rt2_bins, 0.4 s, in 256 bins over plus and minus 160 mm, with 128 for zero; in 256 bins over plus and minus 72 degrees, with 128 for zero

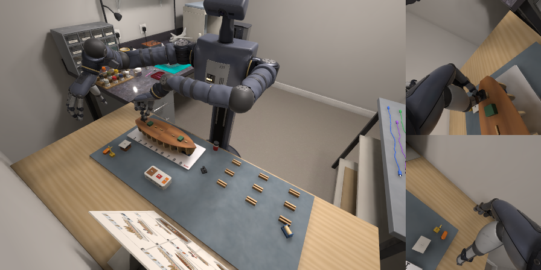R 617 -304 235, 0 0 -100, 100 0 0, 96, tips 15 -12 123, 21 106 124, 4 106 125, -13 107 122, -28 104 102. L 447 -219 132, 35 -6 -93, -4 100 -8, 0, tips 14 -37 125, 17 -52 125, 7 -44 65, -10 -40 58, -21 -40 53. Base. Camera 963 327 671, -67 -30 -67, -45 89 6

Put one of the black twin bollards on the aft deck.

0 128 128 128 128 128 128 0 128 128 128 128 128 128 128 128 128 128 128 128 128 128 128 125 127 127 128 128 128 255 128 128 128 128 128 128 128 128 127 128 127 127 128 127 127 128 128 128
